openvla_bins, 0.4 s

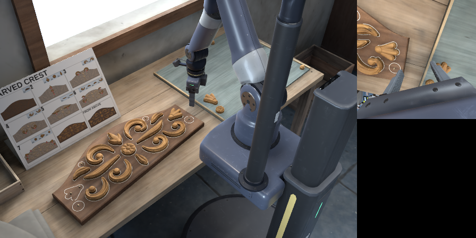R 63 -89 1590, -1 71 70, 24 -68 70, 72. Base. Camera 1136, 0 -71 -70

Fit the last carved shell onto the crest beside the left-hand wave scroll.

187 108 165 128 69 68 167 128 128 128
